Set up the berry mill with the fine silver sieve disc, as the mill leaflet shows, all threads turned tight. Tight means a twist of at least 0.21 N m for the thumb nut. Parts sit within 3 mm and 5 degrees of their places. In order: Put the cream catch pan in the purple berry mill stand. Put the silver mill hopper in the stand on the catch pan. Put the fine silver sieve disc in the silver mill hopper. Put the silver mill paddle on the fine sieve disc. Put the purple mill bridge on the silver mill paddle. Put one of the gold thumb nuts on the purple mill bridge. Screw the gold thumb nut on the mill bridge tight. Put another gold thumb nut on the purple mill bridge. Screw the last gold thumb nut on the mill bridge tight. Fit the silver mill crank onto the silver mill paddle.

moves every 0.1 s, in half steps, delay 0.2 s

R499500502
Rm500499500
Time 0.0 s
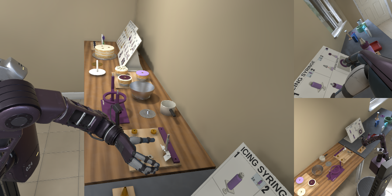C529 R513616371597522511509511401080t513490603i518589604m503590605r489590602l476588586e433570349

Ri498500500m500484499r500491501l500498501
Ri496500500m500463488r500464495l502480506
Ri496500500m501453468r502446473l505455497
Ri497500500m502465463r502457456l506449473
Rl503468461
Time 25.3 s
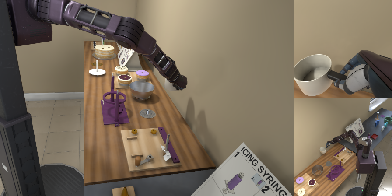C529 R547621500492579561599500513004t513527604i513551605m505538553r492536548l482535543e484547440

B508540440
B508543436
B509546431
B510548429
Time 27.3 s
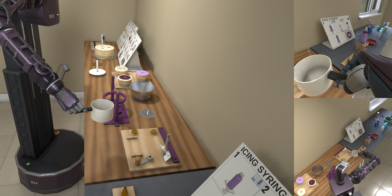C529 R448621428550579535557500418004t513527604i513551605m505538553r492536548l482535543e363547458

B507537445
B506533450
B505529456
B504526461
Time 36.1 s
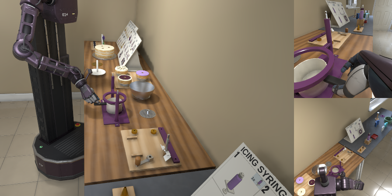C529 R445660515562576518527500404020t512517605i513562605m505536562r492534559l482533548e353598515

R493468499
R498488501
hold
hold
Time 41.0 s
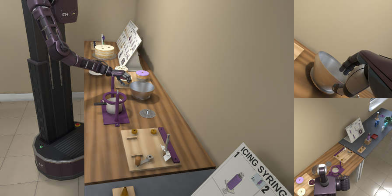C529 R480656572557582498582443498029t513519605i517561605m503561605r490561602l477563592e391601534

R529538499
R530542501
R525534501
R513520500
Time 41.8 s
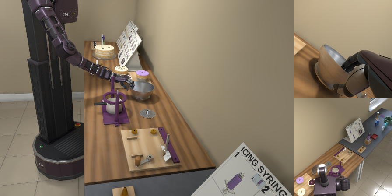C529 R487665572558582499582442498029t513519605i517561605m503561605r490561602l477563592e396602545

Rt500505500i500496500m500496500r500495500l501500500
Rt500503500i500496500m500496500r500495500l500502500
Ri500496500m500496500r500495500
Rt499503500i500496500m500496500r500495500
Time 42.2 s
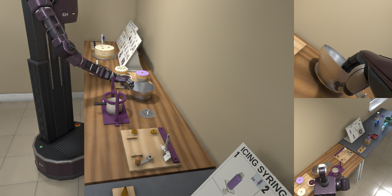C529 R487665572557582499582443498020t513524604i517557605m503557605r490557602l477560592e396602545

Rt499503500i500496500m500496500r500495500
Rt500503500i500496500m500496500r500495500
Rt500504500i500496500m500496500r500495500
Ri500496500m500495500r500495500
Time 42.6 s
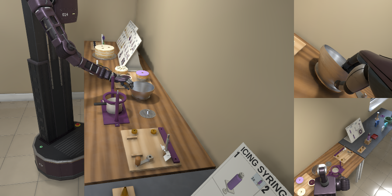C529 R487665572557582499582443498012t512527604i517552605m503552605r490550602l477562592e396602545

Rt500504500i500496500m500495500r499500500
Rt500504500i500495500m500495500r500501499
Rt500504500i500495500m500495500
Rt500500499i500497500m500499500r500499500
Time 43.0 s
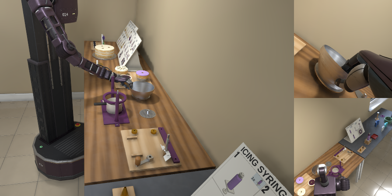C529 R487665572557582499582442498004t513531604i517547605m503547605r489547603l477562592e396602545

Rt502513495i500493497m500496498r500499500
R501500502t503526487i499487493m501493496r500497499l500499500
R501498502r501496499
R501484502m500493496
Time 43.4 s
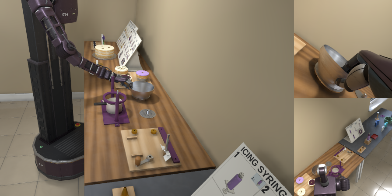C529 R487665571557582499582443498000t513532604i518544605m503545605r489548602l477562592e396602545

R500468500t504525487i500487494m500492495r501496499l500498500
R498454501t503524489i500488495m500492496
R499448503m501493496r500497499e497488462
R498464501i502487494l500498500
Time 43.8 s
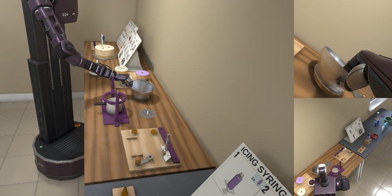C529 R487661571557582499582443497000t513534604i514544604m504544605r490546602l477561592e395602542

R499486503t503527485i499485492m500493496
R501496502t503530482i498484491m500491495r500497499l500498500
Rt504533480i499482491l500498500
Rm500490495r500497499l500498500
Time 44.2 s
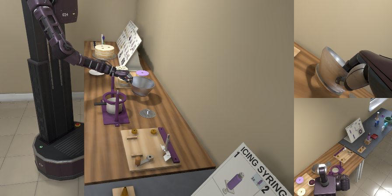C529 R487655572557582499582443498000t513534604i516544604m504544605r490545602l477558592e395600537

Rl501497500
R496482500t503532480r500496498
R490454494498502496500
R485430483m503492495l500498500
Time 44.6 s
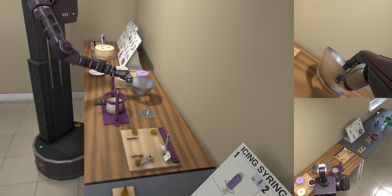C529 R487654571557582499582443498000t514534604i518544605m501543605r490544602l477556592e395600537

R480416477498504496500e487472437
R473410469
R466414463496504497500t502532480m501491495r501498499l500498499
R460422455496504497500
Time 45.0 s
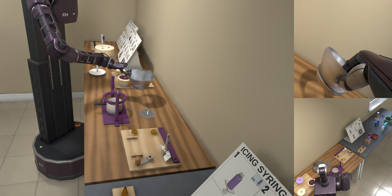C529 R484641568558581497581442496000t514534604i518544605m503543605r489544601l477554592e392596527

R454428447496504497500e459462435
R448440439496504497500e451460437
R443454434498504496500e440464442
R441470429498504496500e430466448
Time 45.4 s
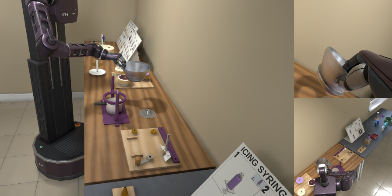C529 R474623556559581493581441495000t515535604i518544605m504543605r490544601l477553591e385589513

R437486426496504497500e422470456
R438504428496504497500t501532481i498481490l501500500e419476466
R440524432498504496500e420482477
R448544439498504496500
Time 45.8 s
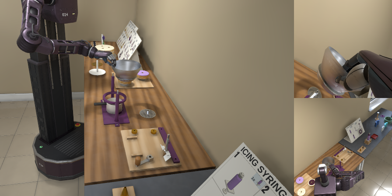C529 R462618542559580491580440494000t515535604i518544605m504543605r490544601l477553591e371581501

R458564451496504497500
R471570468
R484564486497502499500t500532480r500499500
R495544498
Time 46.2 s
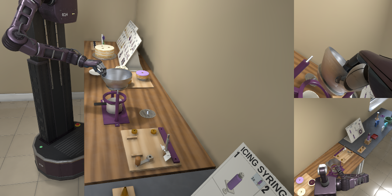C529 R450629528560579488579439492000t515535604i517544605m504543605r490544601l478553591e356580499

R501518502
hold
R499498503
hold
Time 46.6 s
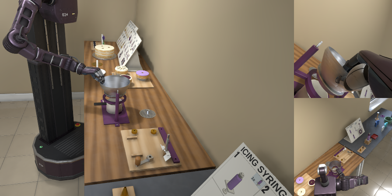C529 R449637526560579487579439492000t514535604i517544605m504543605r490544602l478553591e355584502

R503496501500502504500t500531481r500497499
R509492500503502514500e517480485
R509490500503500519500
R507492501503498519500
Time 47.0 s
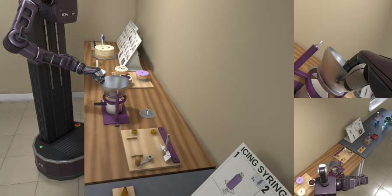C529 R449637526558581487580441491000t514535604i517544605m504543605r490544602l478553591e355584501

R505500502502500513500
R502508504
R499514503499500498500
R499516503499500494500
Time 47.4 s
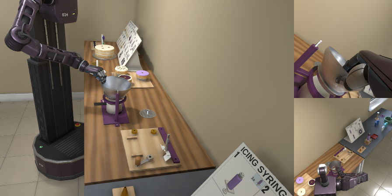C529 R451637526548587489587451490000t514534604i517544605m504543605r490544602l478553591e359580499

R497514504497500490500t499531481
R494516505497500488500
R494518505496500487500
R495520503497500488500
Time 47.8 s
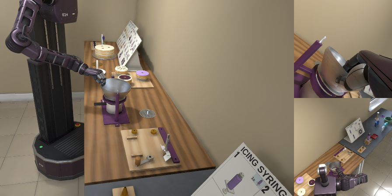C529 R450640526551585488585447491000t514534604i517544605m504543605r490544602l478553591e358583501

R495514503496500493500
R497506504
R499500503499500498500
hold
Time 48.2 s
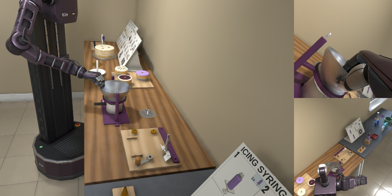C529 R449644526556581486581442492000t514535604i517544605m504543605r490544602l478553591e356587504

hold
R502498504
hold
Rt498531481l501499500
R500498504500500500500t498524487i499486493m500493496
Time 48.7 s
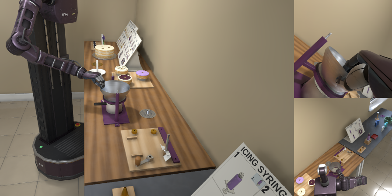C529 R449644526557581486581442492000t514535604i517544605m504543605r490544602l478553591e356587504

Rt499509497i500495498m500498499r500499500l501500500
Rt500499500i500501500m500501500r500501500l500501500
Rt500497500i499503500m500503500r500504500l500503500
Rt500496500i500505500m500505500r500505500l500506500
R500500500t499486500i500515500m500514500r500513501l499509501
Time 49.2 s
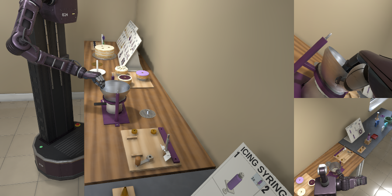C529 R449644527556581486581442492000t514533604i518545605m504544605r490544602l478553591e357587504

Ri500513500m500513500r500510500l499509500
Rt499491500i500508500r500509500l500503500
Rr500505500
hold
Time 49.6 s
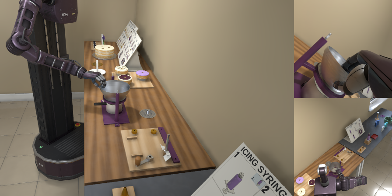C529 R449644527557581486581442492017t514524604i518555605m504553605r490553603l477561592e357587504

R499496503l500499500
R487480506
R478460509
R478442506
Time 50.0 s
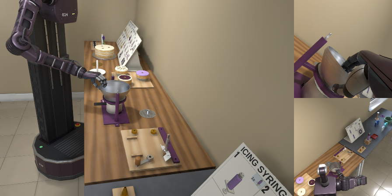C529 R449644527557581486581442492028t513519604i518559605m504559605r490560602l477562592e356587504

R485428505e482458473
R489416505e486454471
R491414504e485454474
R493426504e488462479
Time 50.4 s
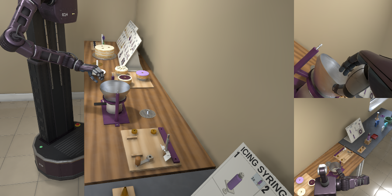C529 R445632528557581486581442492028t513518604i518559605m504559605r490560602l477562592e352581499

R495444504
R497468504
hold
hold
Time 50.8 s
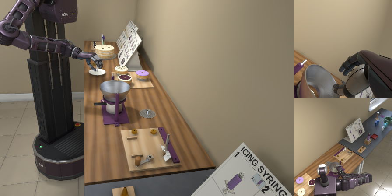C529 R443616528557581486581442492028t513519604i518559605m504559605r490560602l477562592e350573495

hold
B500499501
B501495506
B502490512
B502484518
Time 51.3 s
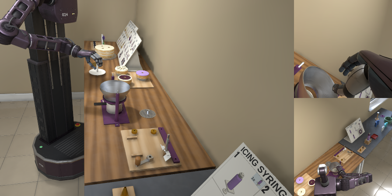C529 R443615528557581486581442492028t513519604i518559605m504559605r490560602l477562592e349572495

B503479524
B504473531
B505468537
B506464542
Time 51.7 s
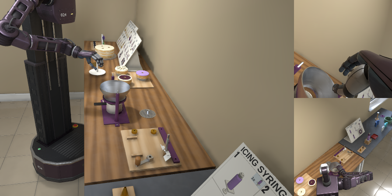C529 R444615527557581488581442496028t513519604i518559605m504559605r490560602l477562592e352572488

B508461546
B509456551
B509452556
B509449560
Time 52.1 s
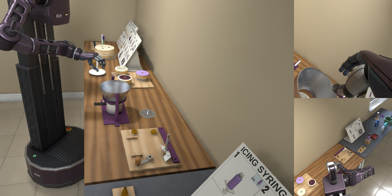C529 R448615523558581496581442507028t513519604i518559605m504559605r490560602l477562592e362572473

B511446564
B512443567
B512442568
B512439571
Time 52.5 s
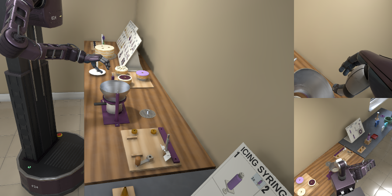C529 R454615518558581507579442521028t513519604i518559605m504559605r490560602l477562592e379572454

B512438573
B513437574
B513438573
B513438573
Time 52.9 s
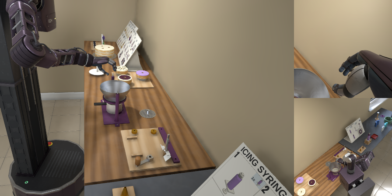C529 R463615514555581519572442538028t513519604i518559605m504559605r490560602l477562592e403572435

B513439572
B513438572
B512440570
B511442568
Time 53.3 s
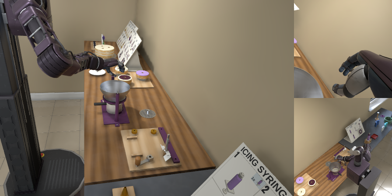C529 R473615512550581531562442553028t513519604i518559605m504559605r490560602l477562592e432572422

B510446564
B510449560
B510452556
B509454553
